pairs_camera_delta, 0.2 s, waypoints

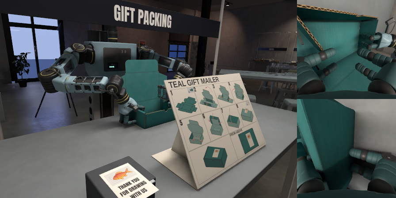R -60 108 899, 38 76 53, -69 61 -38, 12, tips 19 -15 107, 19 13 107, -19 14 107, -19 -14 108. L 75 14 977, -57 78 -24, -53 -58 -61, 38, tips 19 27 112, 19 -27 112, -19 -28 112, -19 27 111. Base. Camera 349, 3 -97 -26

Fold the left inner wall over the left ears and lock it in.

R: position x=+0 y=+3 z=+1 rotation rx=+0.3 ry=+0.2 rz=-0.4 grip=-12 thumb thumb_x=+0 thumb_y=+6 thumb_z=-4 index index_x=+0 index_y=-11 index_z=-8 middle middle_x=+0 middle_y=-12 middle_z=-8 ring ring_x=+0 ring_y=+11 ring_z=-8 | L: position x=+0 y=+2 z=+0 rotation rx=-0.1 ry=+0.0 rz=+0.3 grip=+2 thumb thumb_x=+0 thumb_y=-1 thumb_z=+0 index index_x=+0 index_y=-3 index_z=+2 middle middle_x=+0 middle_y=-4 middle_z=+0 ring ring_x=+0 ring_y=+0 ring_z=+0 | base forward=+0 left=+0 turn_left=+0.0
